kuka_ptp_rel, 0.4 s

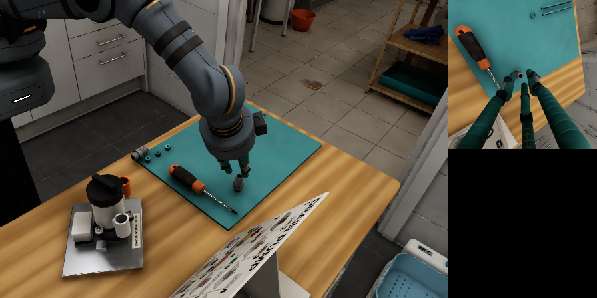R joints -78 65 60 66 13 67 -47, 528 386 91, -9 42 -90, -39 82 42, 29. Torso joints 776. Base. Camera 879 -121 672, -47 60 -65, 74 67 8

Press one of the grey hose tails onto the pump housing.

PTP_REL {A1 2.65, A2 -16.26, A3 1.27, A4 -7.69, A5 -27.24, A6 4.78, A7 21.29}
SET_torso({t1 -1.2})
